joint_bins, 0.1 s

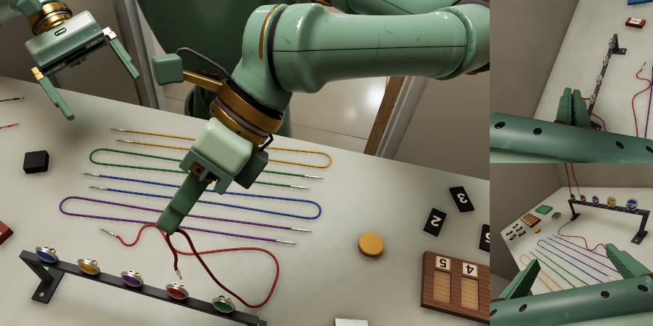R joints 69 43 -46 139 -137 70 10, 462 -26 190, 41 80 -45, 85 -51 -13, 110. L joints 126 52 -90 96 -110 71 -56, 663 225 289, 65 -34 -68, -76 -24 -60, 3. Torso joints 194. Camera 843 385 699, -54 -23 -81, -39 92 0

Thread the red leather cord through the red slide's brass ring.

129 128 128 128 128 128 128 255 128 128 126 128 129 126 129 9 127
